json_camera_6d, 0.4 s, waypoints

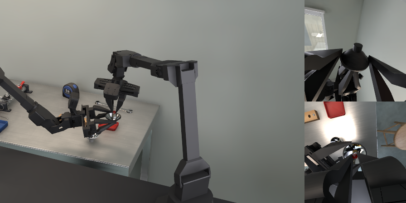R -131 30 1589, -14 86 49, 98 20 -7, 10. L -139 54 1602, 99 -14 9, -15 -52 84, 54. Camera 891, 8 -90 -44
{"right": {"position": [-0.131, 0.030, 1.589], "rotation": [0.156, -0.467, 0.871, 0.977, 0.200, -0.068], "gripper": 0.010}, "left": {"position": [-0.139, 0.054, 1.602], "rotation": [0.077, 0.841, 0.536, -0.149, -0.522, 0.840], "gripper": 0.054}}

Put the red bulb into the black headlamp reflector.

{"right": {"position": [-0.133, 0.040, 1.592], "rotation": [-0.087, -0.505, 0.859, 0.982, 0.100, 0.159], "gripper": 0.006}, "left": {"position": [-0.140, 0.054, 1.602], "rotation": [0.074, 0.841, 0.536, -0.150, -0.522, 0.840], "gripper": 0.044}}
